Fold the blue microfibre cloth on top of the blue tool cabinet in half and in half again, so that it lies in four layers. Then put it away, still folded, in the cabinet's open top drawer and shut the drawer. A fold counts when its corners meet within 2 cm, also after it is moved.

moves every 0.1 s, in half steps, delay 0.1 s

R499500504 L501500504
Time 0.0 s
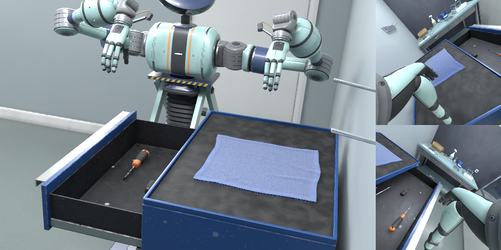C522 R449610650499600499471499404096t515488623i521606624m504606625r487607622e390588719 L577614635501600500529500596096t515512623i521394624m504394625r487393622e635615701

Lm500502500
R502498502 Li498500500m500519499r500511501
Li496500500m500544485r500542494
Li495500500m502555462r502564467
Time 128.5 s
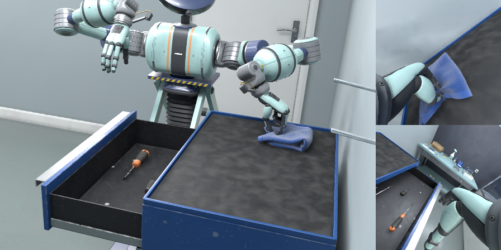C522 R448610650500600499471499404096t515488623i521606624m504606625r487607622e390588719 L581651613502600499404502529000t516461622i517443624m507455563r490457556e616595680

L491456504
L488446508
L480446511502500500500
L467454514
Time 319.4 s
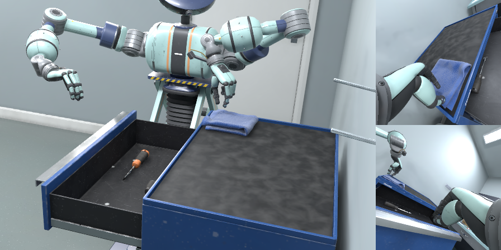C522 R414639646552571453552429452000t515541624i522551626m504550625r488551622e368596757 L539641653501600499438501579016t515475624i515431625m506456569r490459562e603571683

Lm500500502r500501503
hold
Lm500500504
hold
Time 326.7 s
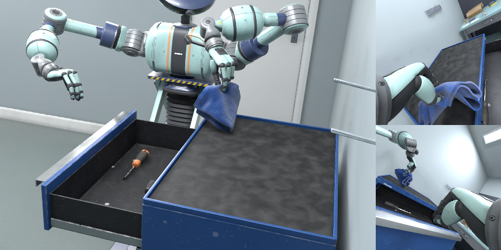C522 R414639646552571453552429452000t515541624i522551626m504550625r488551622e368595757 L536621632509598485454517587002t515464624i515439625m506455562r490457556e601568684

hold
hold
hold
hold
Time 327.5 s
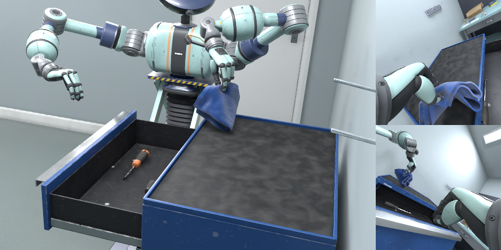C522 R414639646552571453552429452000t515541624i522551626m504550625r488551622e368595757 L536621632509598485454517587002t515464624i515439625m506455562r490457556e601568684

hold
hold
hold
hold
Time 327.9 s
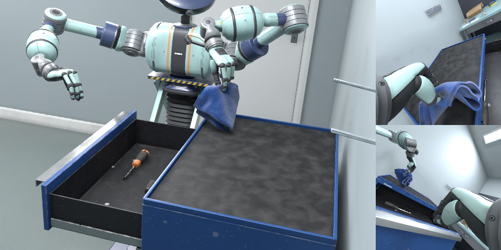C522 R414639646552571453552429452000t515541624i522551626m504550625r488551622e368595757 L536621632509598485454517587002t515464624i515439625m506455562r490457556e601568684

hold
hold
hold
hold
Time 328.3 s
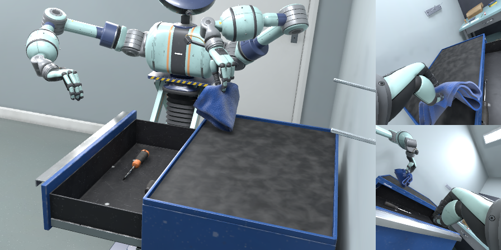C522 R414639646552571453552429452000t515541624i522551626m504550625r488551622e368595757 L536621632509598485454517587002t515464624i515439625m506455562r490457556e601568684

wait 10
L498498502
L475496493498500500500
L450494485
L427494477498500500500
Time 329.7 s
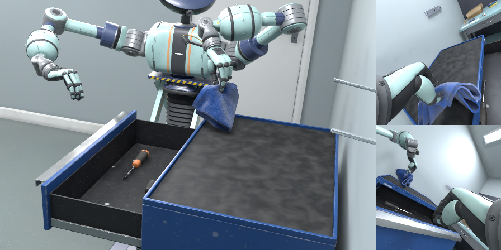C522 R414639646552571453553430452000t515541624i522551626m504550625r488551622e368595757 L533621630509598484454518587002t515464623i515439625m506455562r490457556e599567683

L412494472e397488461
L406494469498500500500e389492464
L408494469e392502466
L410494470496500499500e393510471
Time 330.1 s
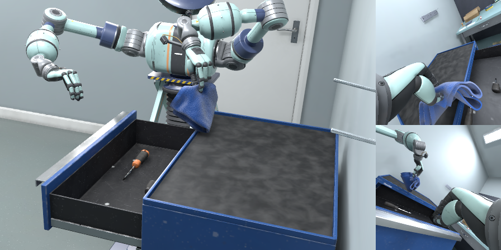C522 R414639646552571453552429452000t515541624i522551626m504550625r488551622e368596757 L512620622509598484454519587002t515464623i515439626m506455562r490457556e575563676

L410498470e393516473
L412510472496502501500e397524473
L417526473
L435552476
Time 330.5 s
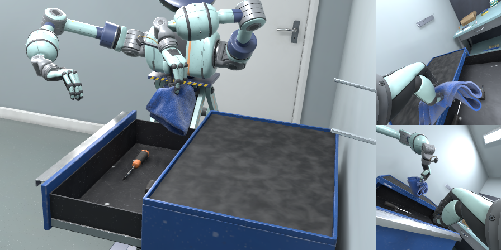C522 R414639646552571453552429452000t515541624i522551626m504550625r488551622e368595757 L495621616510598482454520587002t515464623i515439626m506455562r490457556e560564673

L456574482498500500500
L479590490
L494596497e476572461
L504596501e487576461
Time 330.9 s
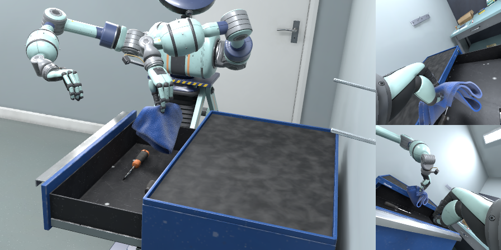C522 R414639646552571453552429452000t515541624i522551626m504550625r488551622e368595757 L487640612510598482454521586002t515464623i515439626m506455562r490457556e548576666

L508594501e487568469
L509590508e491572470
L507584516502500502500e497576471
L509568530507500505500
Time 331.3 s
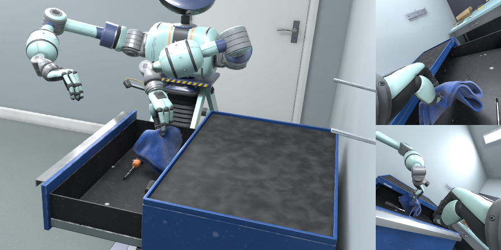C522 R414639646552571453552429452000t515541624i522551626m504550625r488551622e368596757 L488660613509598482454520586002t515464623i515439626m506455562r490457556e549589660

L513550543513500506500
L513536553515500509500
L512532557515500509500
L512532559517500507500
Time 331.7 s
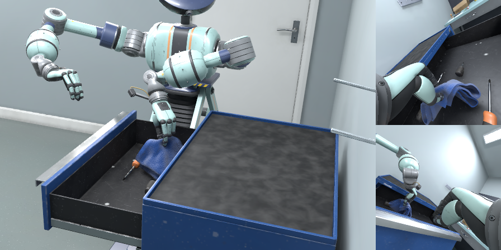C522 R414639646552571453552429452000t515541624i522551626m504550625r488551622e368596757 L490669623504600491453509588002t515464624i515439625m506455562r490457556e554594658

L510530557517500507500
L510530548519500509500e516524493
L509532538522500512500e524528492
L507530519528500515500e530536491
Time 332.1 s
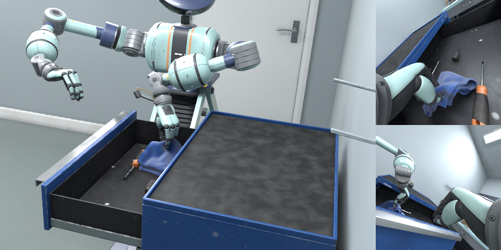C522 R414639646552571453552429452000t515541624i522551626m504550625r488551622e368596757 L491675633498600503453497588002t515464624i515439625m506455562r490457556e557596657

L505530505532500516500e530542491
L507530495523500510500e518536493
L508530491511500506500t502481493e503532494
L506530491e495528495
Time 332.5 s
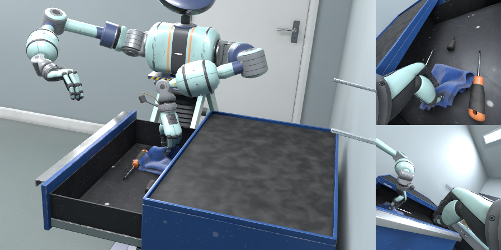C522 R414639646552571453553430452000t515541624i522551626m504550625r488551622e368595757 L492682634489597520454477586002t515464624i515440625m506455562r490457556e564602656

L506526491
L505516497
L504506501
hold
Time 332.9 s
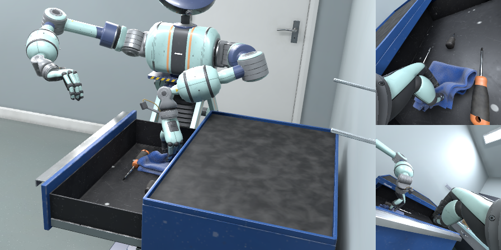C522 R414639646552571453552429452000t515541624i522551626m504550625r488551622e368595757 L493687632488597521455476586002t515465624i516440625m506455562r490457556e565605655

hold
L501498508
L499496516
L498496520
L498496520i503519493
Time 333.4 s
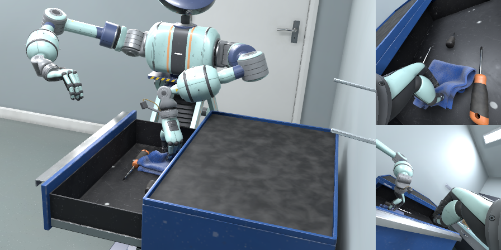C522 R414639646552571453552429452000t515541624i522551626m504550625r488551622e368595757 L493687634488597521455476586002t515465624i516440625m506455562r490457556e565605655

L499494518500500498500
L499494518
hold
L501498506
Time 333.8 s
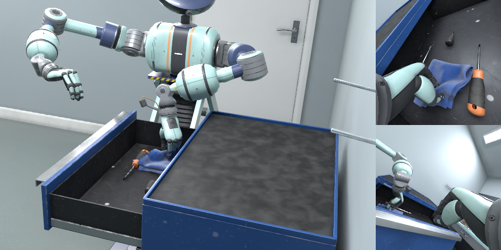C522 R414639646552571453552429452000t515541624i522551626m504550625r488551622e368595757 L493686637489597521454476586002t515465624i516440625m506455562r490457556e564604655

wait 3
L499498506
L497498508502500502500t501489496i502511496m500500502r500501502
L496498509t500508500i500493500m500501507r500501505
L498498510t500522500i500479500r500503509
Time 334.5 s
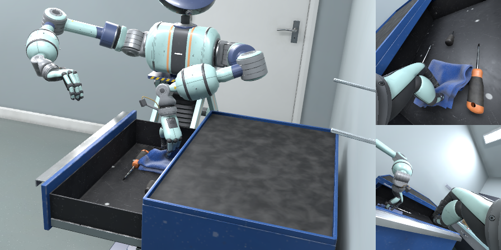C522 R414639646552571453552429452000t515541624i522551626m504550625r488551622e368595757 L492686638489597521455476586002t515465624i516440625m506455563r490457556e564604655

L498498510t500524500i500477500m500501509r500502508
L498498510t500521500i500482500
L496498509t500508500i500493500m500500504r500500502
L496496509i500499500
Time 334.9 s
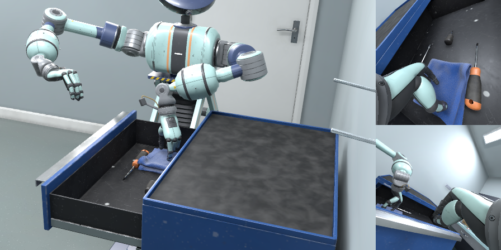C522 R414639646552571453552429452000t515541624i522551626m504550625r488551622e368595757 L491686639488597522455475586039t515491624i516416625m506457573r490460565e563605655

L498496510
L498498510t500499500
L496498509
L496498509
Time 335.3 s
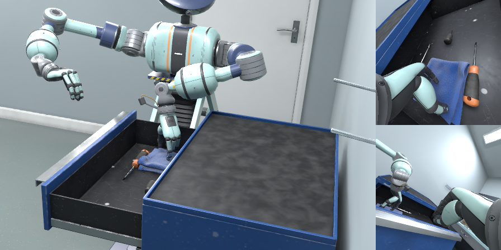C522 R414639646552571453552429452000t515541624i522551626m504550625r488551622e368595757 L491686641488597522455475586039t515490624i516416625m506457574r490460566e563604655

L498496510
L498498510
L496498509
L496494509
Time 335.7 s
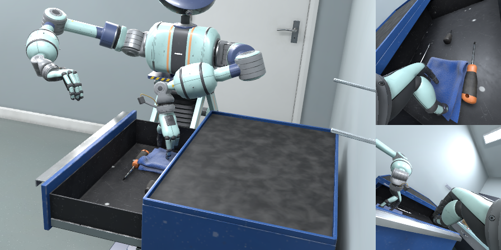C522 R414639646552571453552429452000t515541624i522551626m504550625r488551622e368595757 L490685642488597522455475586039t515490624i516416625m506457574r490460566e562604655

L499476506
L501456504e495482503
L504446503e497474506
L504444503498500500500
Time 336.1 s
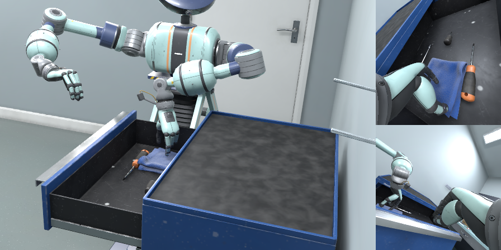C522 R414639646552571453552429452000t515541624i522551626m504550625r488551622e368595757 L490681643488597522455475586039t515490624i516416625m506457574r490460566e562602656

L504448503487502494500
L506454503474506487500
L507464505470508485500
L508472503474506487500
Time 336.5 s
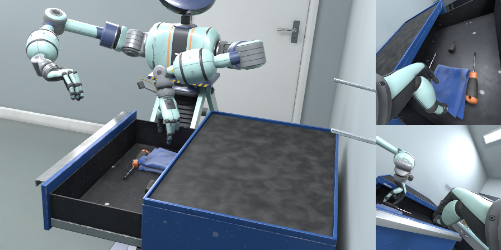C522 R414639646552571453553430452000t515541624i522551626m504550625r488551622e368596757 L491670642493599513456486588039t515490624i516416625m506457574r490460566e561594658

L506484503483504491500
hold
hold
hold
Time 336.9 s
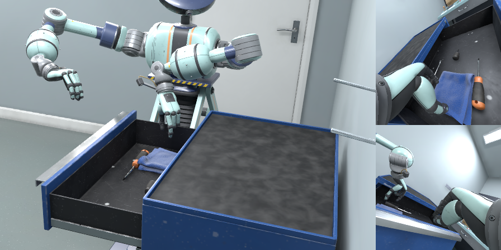C522 R414639646552571453552429452000t515541624i522551626m504550625r488551622e368596757 L492667642500600500458500591039t515490624i516416625m506457574r490460566e558590659

hold
hold
L511476506
L523456506
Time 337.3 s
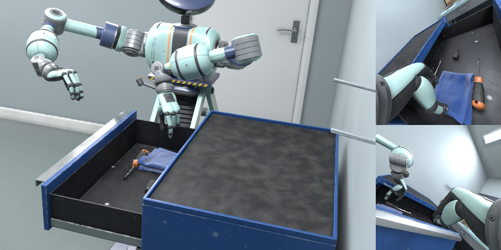C522 R414639646552571453552429452000t515541624i522551626m504550625r488551622e368596757 L492667642500600500458500591039t515490624i516416625m506457574r490460566e558590659

L539450509
L550458513e547484508
L552468513e549486509
L549478511500498500500
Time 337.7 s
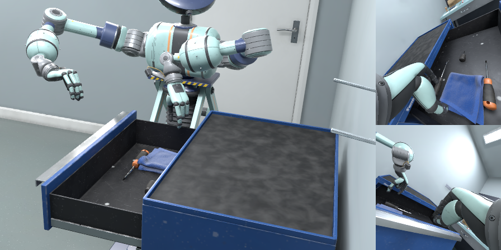C522 R414639646552571453552429452000t515541624i522551626m504550625r488551622e368596757 L500657644500600500458500591039t515490624i516416625m506457574r490460566e567585661

L531488508
L511496504500500500500
hold
hold
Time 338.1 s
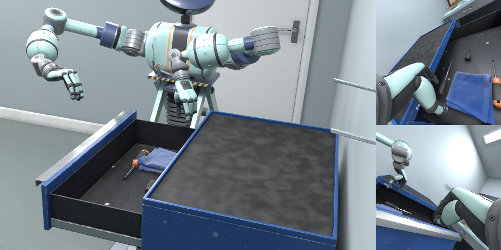C522 R414639646552571453552429452000t515541624i522551626m504550625r488551622e368595757 L506655645500600500458500591039t515490624i516416625m506457574r490460566e574584663

L499498504
hold
L495504505t500497500i500504500
L482514509t500493500i500507500
L474522512500502500500t500490500i500510500
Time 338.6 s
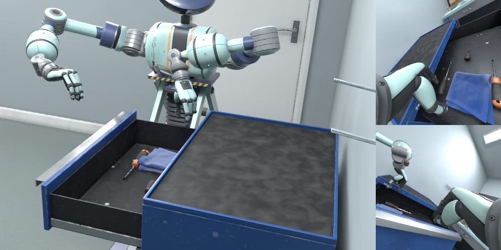C522 R414639646552571453553429452000t515541624i522551626m504550625r488551622e368595757 L505656645500600500458500591038t515490624i516417625m506457574r490460566e573584662

L469526513498504500500t500489500i500511500
L471526513t500490500i500511500
L471526513498502500500t500491500i500511500
L474526512500502500500t500491500i500505500
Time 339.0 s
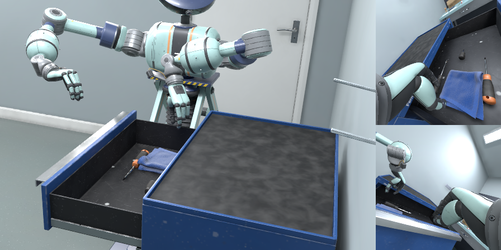C522 R414639646552571453552429452000t515541624i522551626m504550625r488551622e368595757 L499661647500600499459501591020t515478624i516430625m506457574r490460566e566586660

L474530512500504500500t500497500i500505500
L477530512t500496500i500503500e465520494
L482530511t500499500i500502500
L484528509t501492498i501508498m500500499r500500499
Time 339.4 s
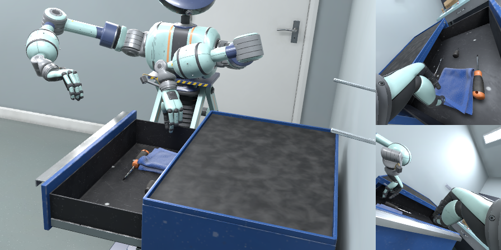C522 R414639646552571453552429452000t515541624i522551626m504550625r488551622e368595757 L494667648500600499461501592009t515471624i516437626m506457574r490460566e559590659

L486528510500500500500t500498500i500501500m500500501r500500501
L488530508t500496499i500504499m500500501r499500500
L490532508t500492498i501508498m500500498r500500498
L491530506t499501500i499498500m500499500r500501500
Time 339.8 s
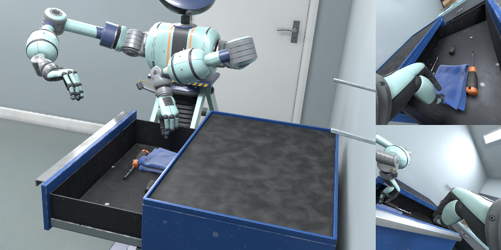C522 R414639646552571453552429452000t515541624i522551626m504550625r488551622e368596757 L490674650501600499461501592003t516467624i516441625m506457574r490460566e553593658

L491530506t499503501r500500501
L493530507m500500502
L495530507
L497526506
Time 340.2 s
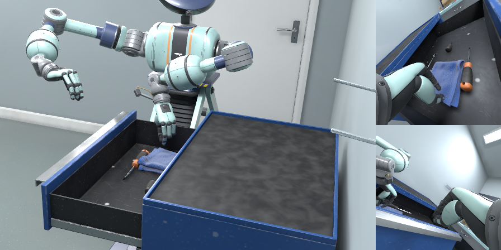C522 R414639646552571453552429452000t515541624i522551626m504550625r488551622e368596757 L488681650501600499461501592004t515467624i516440625m506456574r490460566e550598657

L499524504
L499524504e488520498
L499524504e490516498
L499520504
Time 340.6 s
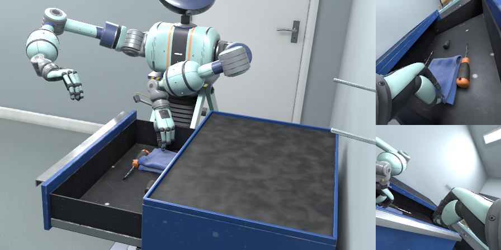C522 R414639646552571453553430452000t515541624i522551626m504550625r488551622e368595757 L488687651501600499461501592005t515467624i515439625m506456575r490460566e547602656

hold
L502500502
hold
hold
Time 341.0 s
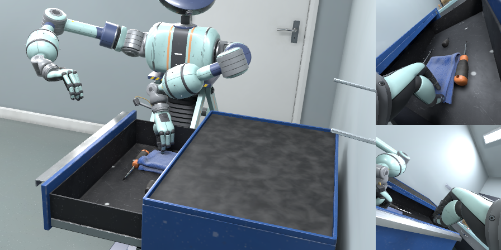C522 R414639646552571453552429452000t515541624i522551626m504550625r488551622e368596757 L488689651501600499461501592005t515467624i515439625m506456575r490460566e547603656

Lt501501500i500499501
hold
L502500502
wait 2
Lt500500501
L500502502
Li499499500
hold
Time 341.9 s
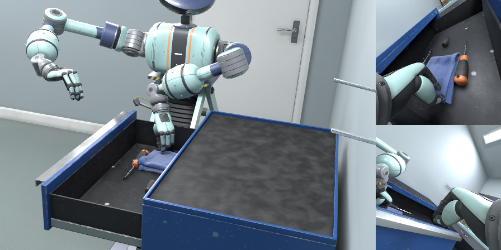C522 R414639646552571453552429452000t515541624i522551626m504550625r488551622e368596757 L488689651501600499461501592005t515467625i516439626m506456575r490460566e547603656

Lt500501500
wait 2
L502500502t500496500i500503500
L502500498t501494499i501505499m500500499r500500499
L503500496t501489497i502510497m500500497r500500497
L505502497t501486495i502513495
L505500497m500500497r500500497
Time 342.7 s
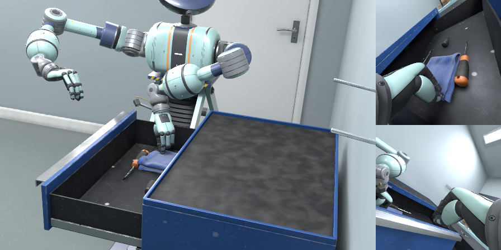C522 R414639646552571453552429452000t515541624i522551626m504550625r488551622e368596757 L488690650501600499461501592000t516461623i517445624m506456573r490460564e547603656

L502500500m500500497r500500497
Li501506498m500500497
Lm500500497r500500497
Lm500500497r500499497
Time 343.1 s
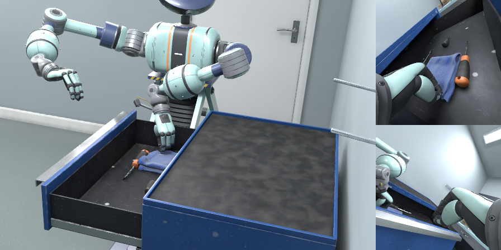C522 R414639646552571453552429452000t515541624i522551626m504550625r488551622e368596757 L488690650501600499461501592000t515458622i517448623m506456569r490460561e548603656

Lm500500497
Lm500500497r500499497
L502492500m500500497
L501478494m500500497r500499498
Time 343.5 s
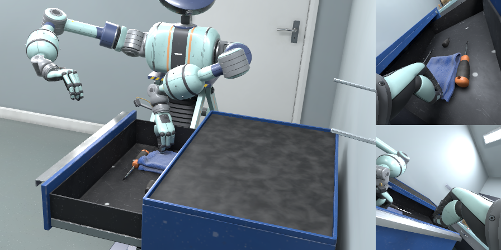C522 R414639646552571453552429452000t515541624i522551626m504550625r488551622e368596757 L488689649501600499461501592000t515458622i517448623m507456565r490458557e548603656

L502468490m500499498
L502466486m500499498r500499499
L503466484498500500500t501493498
L503470482t500505502i499495502m500501511r500502510
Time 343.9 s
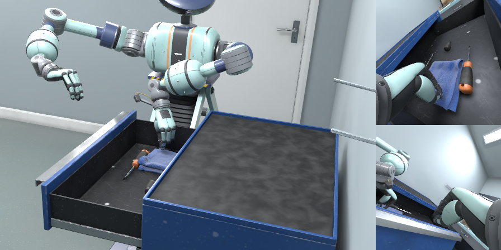C522 R414639646552571453552429452000t515541624i522551626m504550625r488551622e368596757 L489683646501600499461502592000t515458622i517448623m507455563r490457556e551599657

L502480488t500501502i500499502
Lt500499502
Li500504501
R501498504 L502498502t500499500
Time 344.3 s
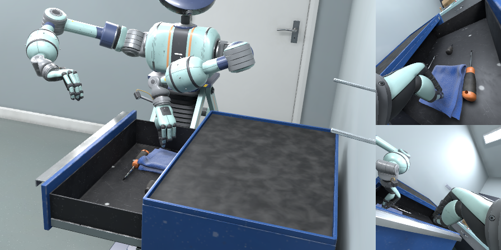C522 R414639646552571453552429452000t515541624i522551626m504550625r488551622e368596757 L489680644501600498461502592000t515460625i517446626m507456574r490460566e552598657

L501504508t500501499i500500499
L499514516t500506499i499495500
L498520522502500500500t501510500i499489500
L498522522t501510500i499489500
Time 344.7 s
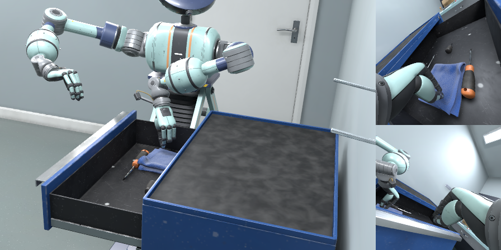C522 R414639646552571453552429452000t515541624i522551626m504550625r488551622e368596757 L489682646501600498461502592000t515462624i516444625m507456574r490460566e552599657

L498520520502500502500t500507500
L499518516
L500514510502500500500
L501512506
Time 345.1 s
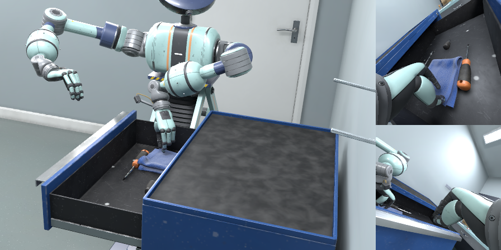C522 R414639646552571453552429452000t515541624i522551626m504550625r488551622e368596757 L488687649500600500461500592010t515471624i515435625m507456574r490460566e550603656

L501512504
L501510504
L501506504
hold
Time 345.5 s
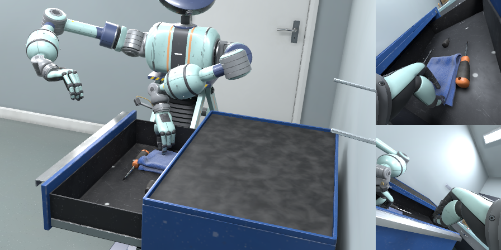C522 R414639646552571453552429452000t515541624i522551626m504550625r488551622e368596757 L488689650500600500461500592011t515471624i515435625m507456574r490460566e549604656

hold
L500500502
hold
Li499501500
hold
L502500502
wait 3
L501502504
hold
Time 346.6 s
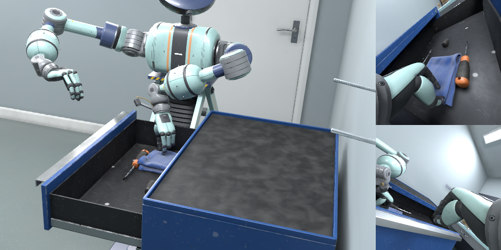C522 R414639646552571453552429452000t515541624i522551626m504550625r488551622e368596757 L488689649500600500461500592010t515471624i515436625m507456574r490460566e549604656

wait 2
L502500500t500496500i500504500
L502500498t500496499i500504499
L503500496t501491498i502509498m500500497r500500497
L503500494t501487496i502513496
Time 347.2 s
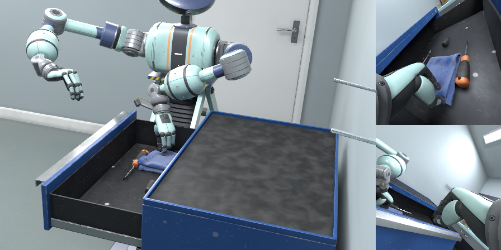C522 R414639646552571453552429452000t515541624i522551626m504550625r488551622e368596757 L489690649500600500461500592006t515468624i515438625m507456574r490460566e550604656

L503502494t501489497m500500497r500500497
L503500496m500500497r500500497
L502500498m500500497
L502500498t501493498m500500497r500500497
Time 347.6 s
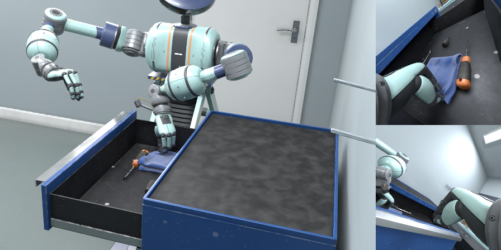C522 R414639646552571453552429452000t515541624i522551626m504550625r488551622e368596757 L489690648500600500461500592000t516463623i516444624m507456570r490459562e550605656

Li501507498m500500497r500499497
Lm500500497
Lt500492498m500500497r500499497
Li501508498m500500497
